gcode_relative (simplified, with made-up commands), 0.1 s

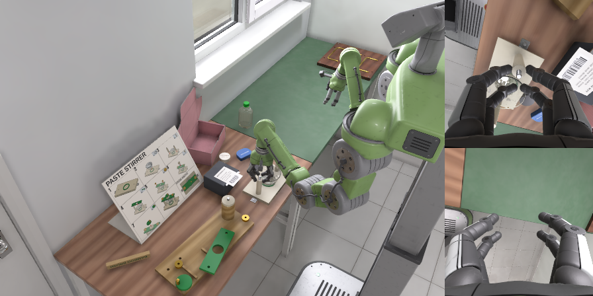R 386 -501 269, 24 -24 -94, 27 -91 30, 66, tips 19 -41 147, 18 41 147, -18 41 147, -18 -41 146. L 470 -16 101, 0 1 -100, 92 39 1, 20, tips 18 18 147, 18 -18 146, -18 -10 144, -18 10 144. Base. Camera -28 1017 1275, 41 -62 -67, -83 -56 0

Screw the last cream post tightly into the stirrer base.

T1 G91 G1 X0.0 Y0.0 Z0.0 A0.0 B0.0 C0.0 S66.1
T2 G91 G1 X-4.2 Y0.0 Z-0.3 A0.0 B0.0 C-12.8 S5.0
T2 M100 (middle) 0.0 1.0 -0.1
T2 M100 (ring) 0.0 -1.0 -0.1
